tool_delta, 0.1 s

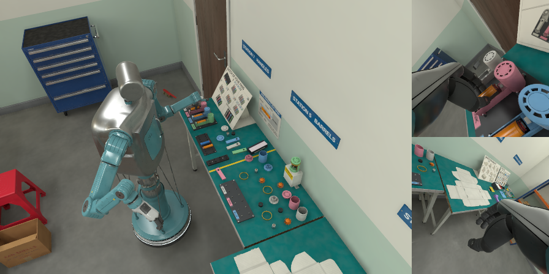R -316 1206 668, 1 100 0, 82 -1 -57, 38, tips 15 20 125, 21 73 125, 4 73 125. L -190 1478 1783, -2 100 8, 34 8 -94, 12, tips 16 -33 124, 21 -60 125, 4 -60 125. Base. Camera 1536, -5 71 70, 100 7 0

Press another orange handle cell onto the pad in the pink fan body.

R500500500500500500501t500499500 L499500501501500500488t501486495i499508497m501505498 B500500500
